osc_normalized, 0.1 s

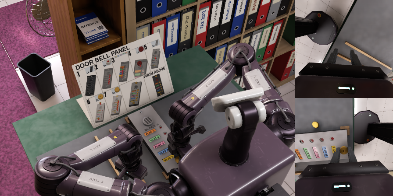R 325 -42 83, 0 0 -100, -100 3 0, 24. L 333 167 91, 0 0 -100, 91 41 0, 40. Base. Camera -305 503 1441, 54 -34 -77, -54 -84 0

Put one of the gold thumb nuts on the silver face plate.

[0.002, 0.000, -0.023, 0.000, 0.000, 0.000, 1.00, 0.000, 0.000, 0.000, 0.000, 0.000, 0.000, 0.27, 0.000, 0.000, 0.000]
